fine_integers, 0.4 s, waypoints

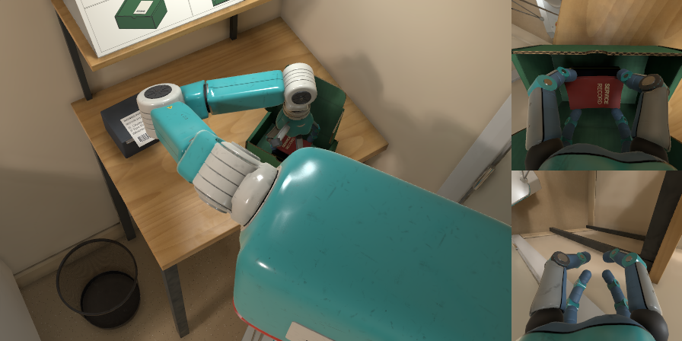R 306 -56 782, 35 65 -67, 85 9 52, 28, tips 0 -21 123, 21 0 123, 0 21 123, -21 0 123. L 353 263 922, 0 -5 -100, -63 78 -4, 76, tips 0 45 123, 45 0 123, 0 -45 123, -42 0 123. Base. Camera -366 101 2031, 47 16 -87, 42 -91 6
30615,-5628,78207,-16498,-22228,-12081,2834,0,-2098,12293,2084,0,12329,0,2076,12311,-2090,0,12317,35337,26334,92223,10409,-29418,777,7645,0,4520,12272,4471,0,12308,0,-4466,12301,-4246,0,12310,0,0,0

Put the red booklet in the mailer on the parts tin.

30590,-5621,78209,-16495,-22230,-12086,2830,0,-2129,12296,2117,0,12341,0,2051,12337,-2102,0,12347,35354,26337,91061,10443,-29534,335,6154,0,4109,12215,3962,200,12249,-100,-4043,12285,-3446,300,12210,-24,4,0
